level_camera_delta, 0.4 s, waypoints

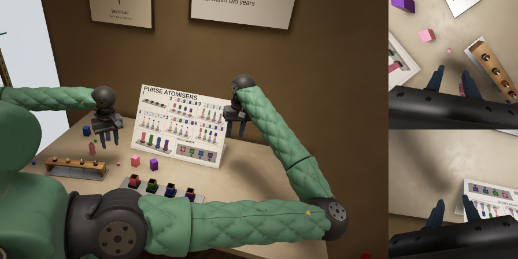R 202 606 915, 0 100 0, -99 0 -16, 40. L -305 680 908, 0 100 0, -86 0 -51, 40. Base. Camera 1638, 3 54 84, 100 -6 0

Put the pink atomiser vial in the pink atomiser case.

R500500500 L397514559500472500500 B500500500
